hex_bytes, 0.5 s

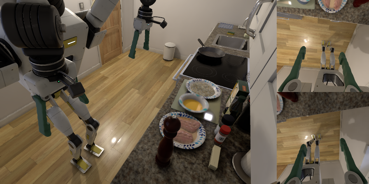R -202 327 297, -9 99 8, -48 3 -88, 124. L 14 313 722, -11 99 4, -54 -2 -84, 124. Camera 703, 2 63 78, 100 -3 0

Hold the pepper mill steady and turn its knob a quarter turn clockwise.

A5C768864981AF8585000ADD925A2E692AAAAA9000
